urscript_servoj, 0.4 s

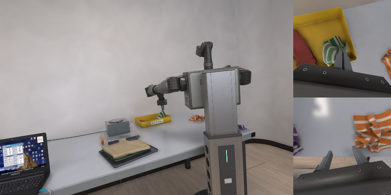R joints 100 13 -125 85 -58 12 38, 572 -153 117, 0 0 -100, 82 57 0, 62. L joints 79 32 -75 61 -67 -20 -77, 734 317 158, 43 -6 -90, -14 -99 0, 3. Torso joints 762. Base. Camera -1228 448 545, 99 2 -12, 1 -99 -11
servoj([1.7428, 0.2225, -2.1797, 1.4787, -1.0162, 0.2149, 0.6565]) # right
rq_move(112) # right
servoj([1.3755, 0.5629, -1.3176, 1.0600, -1.1702, -0.3412, -1.3520]) # left
rq_move(248) # left
set_torso([0.762])
set_base([0.000, 0.000, 0.0000])

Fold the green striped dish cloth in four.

servoj([1.7416, 0.2231, -2.1800, 1.4793, -1.0152, 0.2132, 0.6565]) # right
servoj([1.5153, 0.5448, -1.3412, 1.0582, -1.3228, -0.2879, -1.2600]) # left
set_base([0.000, 0.000, -0.0002])
